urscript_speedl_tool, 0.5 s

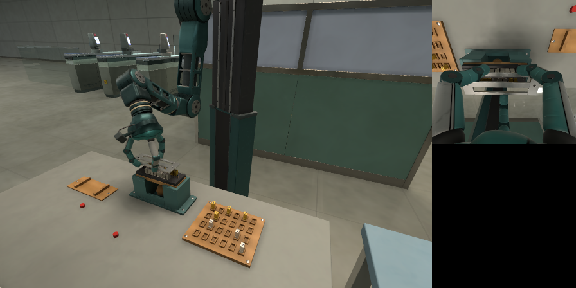R -202 342 573, 0 100 0, -59 0 81, 65, tips 0 -38 151, 31 18 151, -43 25 153. Base. Camera 486, 1 43 90, 100 -2 0

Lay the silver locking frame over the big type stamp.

speedl(in_tool([-0.020, -0.019, 0.027, 0.00, 0.00, 0.00]), a=5)
rq_move(168)
set_thumb([0.000, 0.000, 0.000])
set_index([0.000, 0.000, 0.000])
set_middle([0.000, 0.000, 0.000])
set_base([0.000, 0.000, 0.000])
